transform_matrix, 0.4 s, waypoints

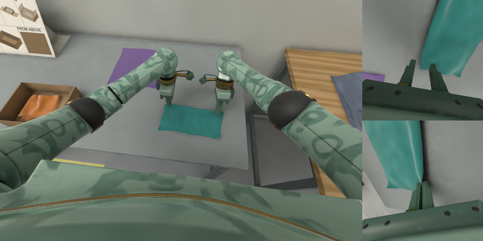R 480 -112 803, -41 -1 -91, 91 1 -41, 2. L 497 104 829, -6 -1 -100, -100 -1 6, 31. Base. Head 7 63. Camera 114 7 1400, 45 5 -89, 12 -99 0
right matrix: -0.016 0.912 -0.411 0.480 1.000 0.013 -0.009 -0.112 -0.003 -0.411 -0.912 0.803; gripper: 0.002
left matrix: 0.010 -0.998 -0.059 0.497 -1.000 -0.009 -0.011 0.104 0.010 0.059 -0.998 0.829; gripper: 0.031
base: 0.000 0.000 0.000
head: 0.120 1.099

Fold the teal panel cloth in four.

right matrix: -0.016 0.911 -0.411 0.480 1.000 0.013 -0.009 -0.112 -0.003 -0.411 -0.912 0.804; gripper: 0.000
left matrix: 0.010 -1.000 -0.021 0.497 -1.000 -0.010 -0.006 0.101 0.005 0.021 -1.000 0.811
